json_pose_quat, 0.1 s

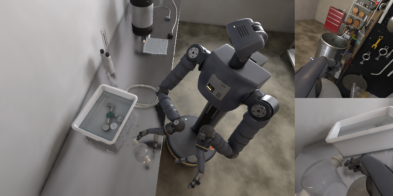R 584 -18 987, 76 28 -59, 34 -94 0, 96, tips 15 -12 123, 21 106 124, 4 106 125, -12 106 122, -28 102 104. L 539 223 1106, 86 -17 -49, -19 -98 1, 96, tips 16 13 123, 21 -106 124, 4 -106 125, -12 -107 122, -28 -102 104. Camera 762 238 1945, -32 -45 -83, -82 57 1
{"right": {"position": [0.584, -0.018, 0.987], "rotation": [0.078, -0.878, -0.156, -0.447], "gripper": 0.096, "thumb": [0.015, -0.012, 0.123], "index": [0.021, 0.106, 0.124], "middle": [0.004, 0.106, 0.125], "ring": [-0.012, 0.106, 0.122], "little": [-0.028, 0.102, 0.104]}, "left": {"position": [0.539, 0.223, 1.106], "rotation": [0.051, 0.859, -0.081, 0.503], "gripper": 0.096, "thumb": [0.016, 0.013, 0.123], "index": [0.021, -0.106, 0.124], "middle": [0.004, -0.106, 0.125], "ring": [-0.012, -0.107, 0.122], "little": [-0.028, -0.102, 0.104]}}

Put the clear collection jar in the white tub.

{"right": {"position": [0.609, -0.009, 0.969], "rotation": [0.080, -0.877, -0.159, -0.446], "index": [0.021, 0.105, 0.124], "ring": [-0.012, 0.107, 0.122], "little": [-0.028, 0.104, 0.102]}, "left": {"position": [0.540, 0.223, 1.106], "middle": [0.004, -0.107, 0.125], "ring": [-0.012, -0.106, 0.122], "little": [-0.028, -0.105, 0.102]}}
